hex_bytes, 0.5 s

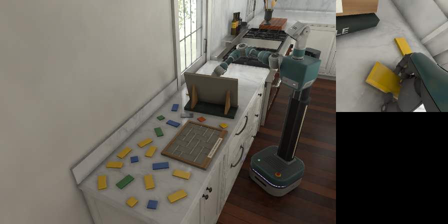R 259 1104 1925, 0 100 -1, -100 0 4, 25, tips 16 19 107, 16 75 108, 6 44 69, -9 40 61, -20 39 55. Base. Camera 1110, -4 55 83, 100 6 0

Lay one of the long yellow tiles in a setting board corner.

8EE7673617FF80390AE408008008008008008008008017BE8008097D07F180F7DA800800800
